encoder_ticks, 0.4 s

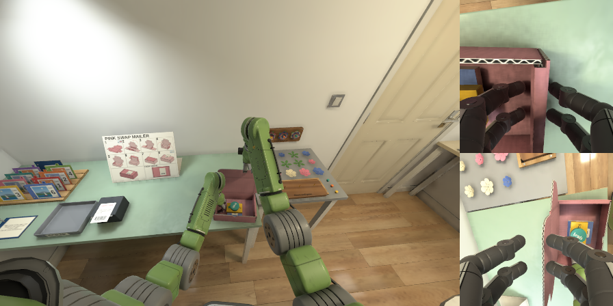R joints -17 19 62 45 120 142 -40, 626 -49 284, 28 0 -96, -96 0 -28, 24, tips 18 -20 147, 18 19 146, -18 19 146, -18 -20 146. L joints -12 15 14 74 132 125 58, 550 112 22, 7 5 -100, -1 100 5, 26, tips 18 21 147, 18 -21 147, -18 -21 146, -18 21 146. Torso joints 744. Base. Camera 119 6 799, 75 5 -66, 6 -100 0
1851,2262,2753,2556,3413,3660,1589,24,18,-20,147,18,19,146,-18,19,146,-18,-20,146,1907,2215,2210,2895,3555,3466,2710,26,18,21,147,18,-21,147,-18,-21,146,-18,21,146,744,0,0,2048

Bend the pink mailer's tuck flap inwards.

1850,2229,2710,2606,3451,3609,1630,16,18,-15,147,18,15,146,-18,15,146,-18,-16,146,1907,2212,2211,2898,3554,3467,2710,10,18,12,147,18,-13,147,-18,-14,146,-18,14,146,744,0,0,2048
